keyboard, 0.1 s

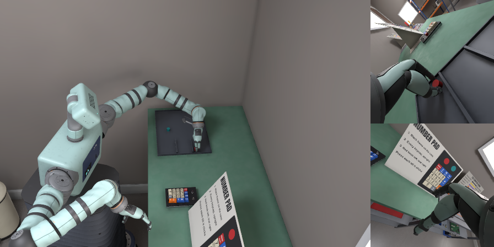R -150 1107 751, 0 100 0, 98 0 -21, 81, tips 13 -10 103, 18 89 104, 3 90 105. L 99 1310 1382, 1 100 -6, -9 6 99, 9, tips 12 -22 105, 13 -52 107, 5 -37 62. Camera 1331, 2 63 77, 100 -3 0

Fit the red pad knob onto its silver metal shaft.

L> x9 thumb 0 -3 -1 index 1 2 -1 middle 0 0 -2
